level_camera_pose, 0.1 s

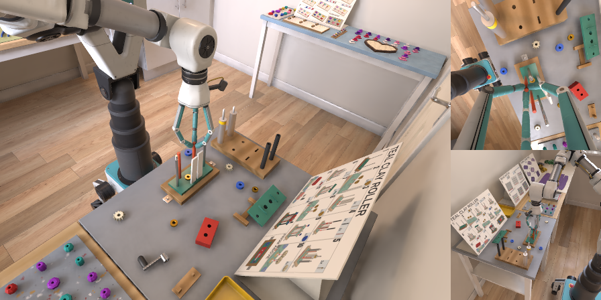R -42 508 550, 1 100 -1, 2 -1 -100, 7, tips 0 -8 199, 9 6 199, -8 5 199. Base. Camera 637, 7 69 72, 100 -10 0
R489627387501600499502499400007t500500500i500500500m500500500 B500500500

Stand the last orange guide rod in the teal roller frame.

R489627387501600499502499400009t500498500i501500500m498501500
